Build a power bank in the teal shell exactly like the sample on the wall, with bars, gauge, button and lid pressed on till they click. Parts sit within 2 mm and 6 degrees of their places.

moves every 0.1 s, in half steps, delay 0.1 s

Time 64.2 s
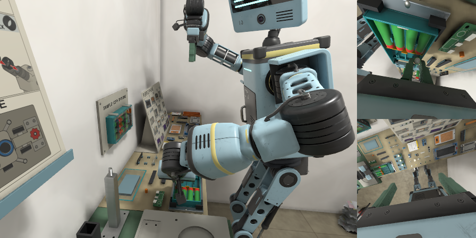C518 R516506482500600500514500599110e535487548 L503606398505576565400500508017e562527335

hold
L500500500500500500510
L500500500500500500506
hold
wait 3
L502492506494500499504
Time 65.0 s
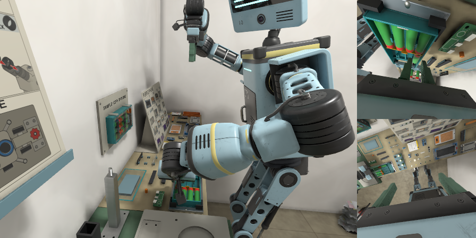C518 R516506482500600500514500599110e535487548 L503606398505576565400500508023e562527335

L506486516487500500500
L511486538476500502500e490486503
L516486557461500503500e470482511
L518486568453500505500e451488522
L519490570450500505500e431494536
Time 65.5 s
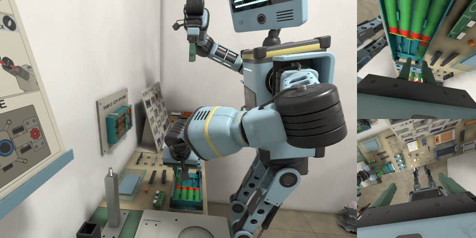C518 R516506482500600500514500599110e535487548 L506602408504589546400500508027e559524336

L518488568450500505500e411492555
L518488568448500506500
L516488570448498506500
L516488570448498506500
L519486570448500506500
